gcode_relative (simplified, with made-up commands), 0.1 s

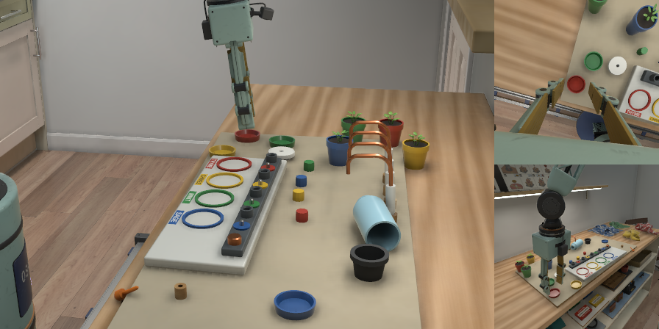R 601 221 932, 13 -3 -99, -19 -98 0, 68. Base. Camera 348 -1257 1412, 16 91 -37, 98 -17 -1

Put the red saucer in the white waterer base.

G91 G1 X0.5 Y-0.1 Z-8.5
